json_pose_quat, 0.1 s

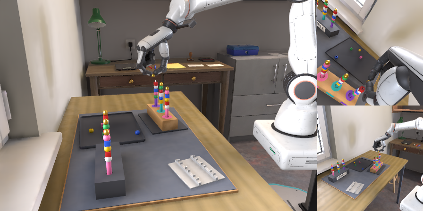R 627 -72 183, 1 0 -100, 93 36 1, 0, tips 25 52 154, 26 79 157, 9 64 89, -14 61 80, -31 59 73. Base. Camera 623 981 427, -2 -94 -33, -100 2 0
{"arm": {"position": [0.627, -0.072, 0.183], "rotation": [0.006, 0.565, 0.825, 0.005], "gripper": 0.000, "thumb": [0.025, 0.052, 0.154], "index": [0.026, 0.079, 0.157], "middle": [0.009, 0.064, 0.089], "ring": [-0.014, 0.061, 0.080], "little": [-0.031, 0.059, 0.073]}, "base": [0.000, 0.000, 0.000]}

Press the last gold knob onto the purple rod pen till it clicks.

{"arm": {"position": [0.617, -0.082, 0.184], "rotation": [0.000, 0.564, 0.826, -0.001], "thumb": [0.025, 0.058, 0.152], "index": [0.027, 0.073, 0.154], "ring": [-0.014, 0.062, 0.080], "little": [-0.031, 0.059, 0.074]}}
